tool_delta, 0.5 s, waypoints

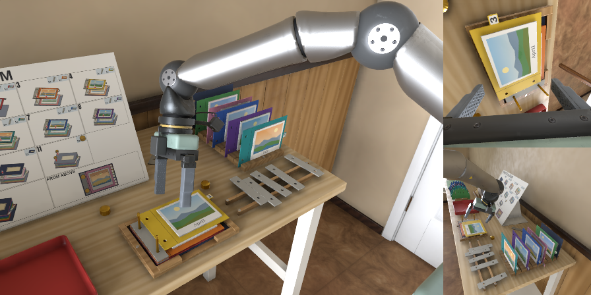R -73 467 557, -3 88 -48, 51 -40 -76, 110. Camera 536, 3 53 84, 100 -6 0

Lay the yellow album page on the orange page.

R492516529546535486500
